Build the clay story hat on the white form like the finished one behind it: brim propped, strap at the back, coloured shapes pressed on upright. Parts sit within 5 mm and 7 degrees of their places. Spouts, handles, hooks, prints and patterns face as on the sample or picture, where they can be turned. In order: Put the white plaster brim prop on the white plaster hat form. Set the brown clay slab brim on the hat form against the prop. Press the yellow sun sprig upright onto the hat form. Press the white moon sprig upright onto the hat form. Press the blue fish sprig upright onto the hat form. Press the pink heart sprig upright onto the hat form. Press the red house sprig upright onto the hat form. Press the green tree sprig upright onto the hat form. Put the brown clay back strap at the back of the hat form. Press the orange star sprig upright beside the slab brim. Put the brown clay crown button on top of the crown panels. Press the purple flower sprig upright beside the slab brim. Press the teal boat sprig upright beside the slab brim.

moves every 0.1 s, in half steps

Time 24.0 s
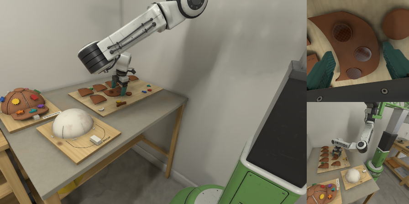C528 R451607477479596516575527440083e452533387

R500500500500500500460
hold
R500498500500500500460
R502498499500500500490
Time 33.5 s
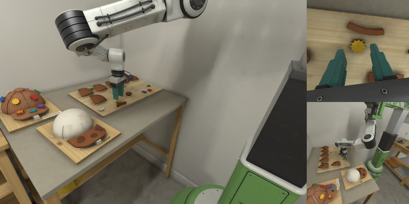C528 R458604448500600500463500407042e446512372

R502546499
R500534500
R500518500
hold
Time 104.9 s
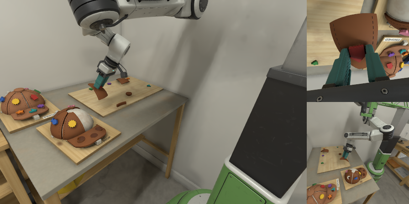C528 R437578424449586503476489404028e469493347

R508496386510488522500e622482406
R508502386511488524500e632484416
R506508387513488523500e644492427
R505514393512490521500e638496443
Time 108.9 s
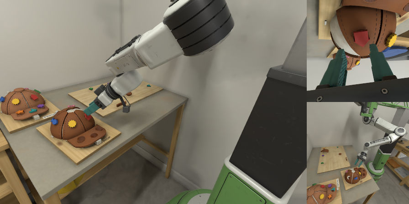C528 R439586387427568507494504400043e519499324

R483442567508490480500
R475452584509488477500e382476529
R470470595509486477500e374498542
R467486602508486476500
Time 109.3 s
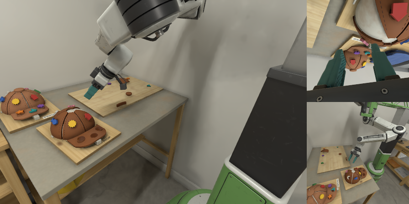C528 R434578405439579505505510401045e496494329

R465500603508486476500
R465510603508486476500
R464516601508484476500e402542580
R463522599508484476500e409538587
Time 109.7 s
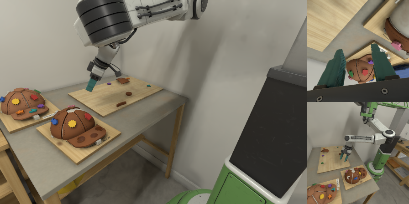C528 R426580427454589504518514403045e474502345

R463526599506484477500e420540592
R465528598504484478500e431542595
R465530598504484478500e439540599
R464532597504484478500e447536601
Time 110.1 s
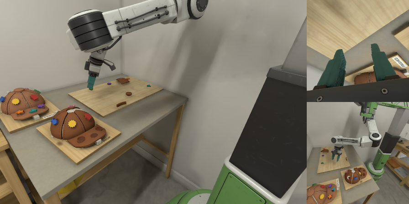C528 R419586447469595502532513406045e458510365

R464532597504484478500e453532606
R465532596503482479500e460528609
R465532596502482477500e466526614
R464532597502482477500e473522622
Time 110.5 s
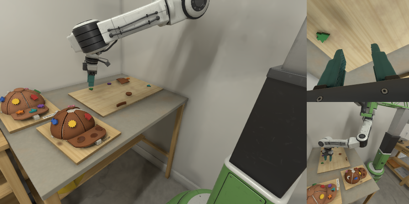C528 R412592465484599501544508410045e449517389

R465528591501484480500e481516619
R468520582500486483500e487508610
R475512563501490487500
R483506543500492493500
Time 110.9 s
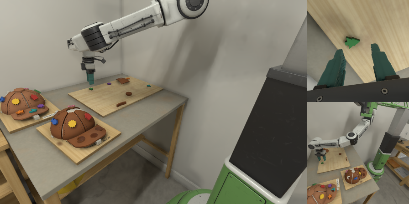C528 R406597483498600500554501416045e446519412

R490502521499496496500
hold
hold
hold
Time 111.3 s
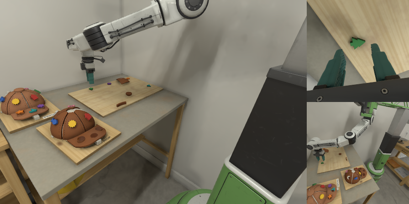C528 R405597485500600500555500416045e446519417

hold
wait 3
R500510500
R500526500500498500500
R502542499
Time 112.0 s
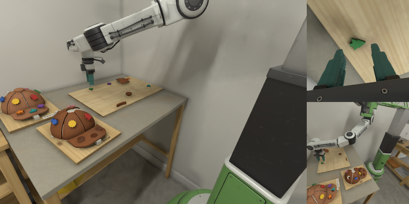C528 R405599485500600500555500417045e446520417

R500550500
R500544500
R500532500
R502518499
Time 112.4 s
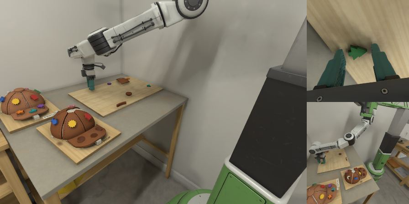C528 R405609485500600500556500417045e449524420

hold
hold
R500498500501500502460
R500498500500500500460
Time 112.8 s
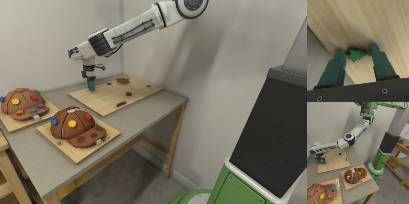C528 R405610485499600500556500417045e449525420

R500498500500500500460
hold
R500500500500500500460
R500500500500500500466
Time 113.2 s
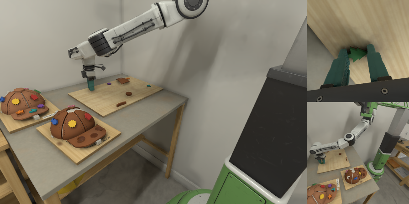C528 R405610485499600500556500417032e449525420

hold
hold
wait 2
R507494507500502500500
R514488517500510500500
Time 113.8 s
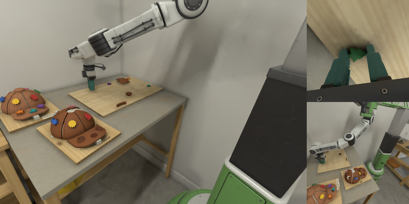C528 R405609486499600500555500416031e449525420

R521482527499528498500e495484513
R527480533499546498500
R531478539499562496500
R536478543499574496500
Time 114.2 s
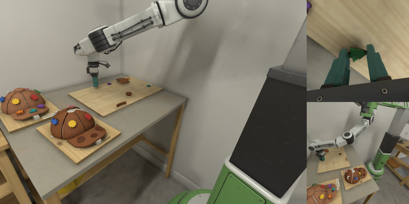C528 R411605494501600499521499402031e448522424

R536478543499578496500
R536480543499578496500e497482531
R537480545499578496500e497482536
R538480546501580494500e501484533
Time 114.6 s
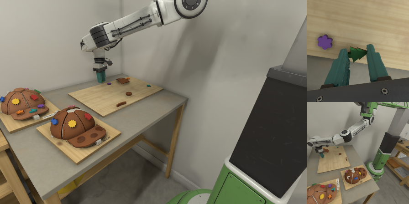C528 R418601502503600498471499404031e447519430

R538480546501580494500e503488537
R537480545501578494500e505488535
R537482545501578494500e506486537
R536482546504580495500e505486540
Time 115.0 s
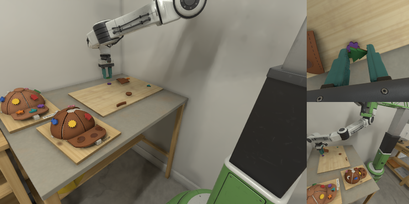C528 R427597513506600496419502441031e448516438

R538482546503580493500
R537484545503578493500
R538484546504578492500
R538484546504578492500
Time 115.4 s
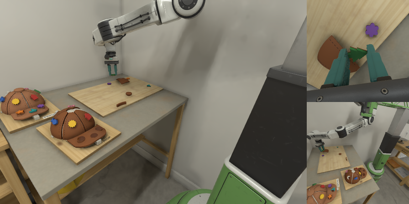C528 R435594522509599495400508495031e450514447

R538486546506580494500
R537488545506578494500e515486548
R532490541506570494500
R529492536504560495500
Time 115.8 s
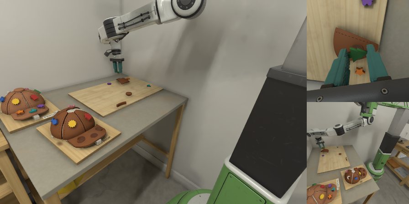C528 R442591531510599493412512547031e454512457

R521496524504542495500
R513498515502526496500
R504498507502512499500
hold
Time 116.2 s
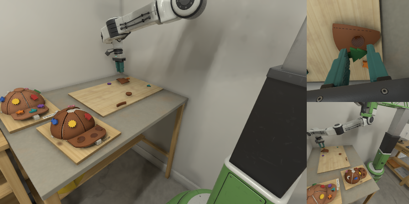C528 R444591535511599493422513561031e456512461

R500500500500502500500
hold
R502500499
R502504499
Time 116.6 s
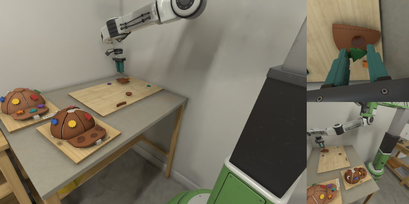C528 R445591534511599493422513562031e456512461

R503518498
R505534497
R505546497499500503500
R505546497
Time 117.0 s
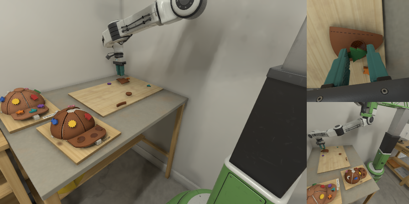C528 R445599534510599492422512562031e458515462

R505536497
R503526498
R502518499
R502522499
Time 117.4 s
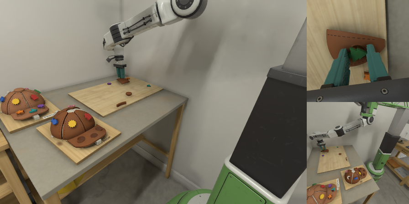C528 R446602534510599493422513562031e460518463

R503528498
R503524498
R502514499
R502498499
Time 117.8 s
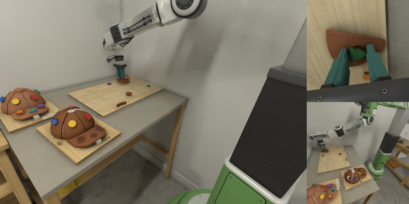C528 R446603534510599492422512562031e460518463

R500480500e489486495
R500466500e485478496
R500462500
R502476499
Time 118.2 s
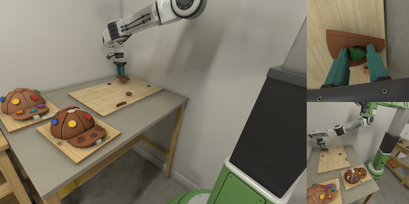C528 R446597534509599493422512562031e458515461

R500486500
hold
R500498500
hold
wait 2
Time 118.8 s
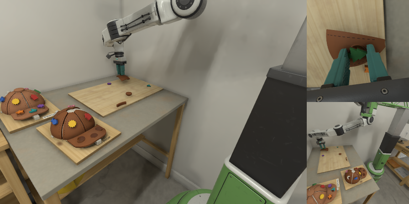C528 R446596534510599493422512562031e457514461

R499496488500498500500
R497492473498496501500
R494488448493486504500
R493486425488478511500
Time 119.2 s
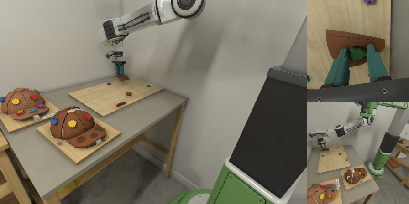C528 R445595526507599490418512556031e454514455

R489484404486468514500
R487484391483462518500e461482417
R487486384483460521500e466480417
R488488382483460521500e473482420
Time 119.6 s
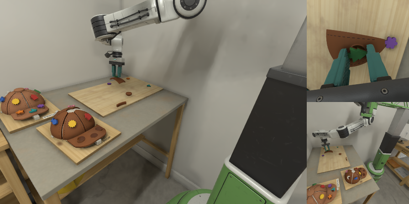C528 R443592503497598480405504531031e446511438

R487488381484460523500e478484421
R486488382485460524500e484486422
R487488384488460525500e486482422
R488488382488462525500
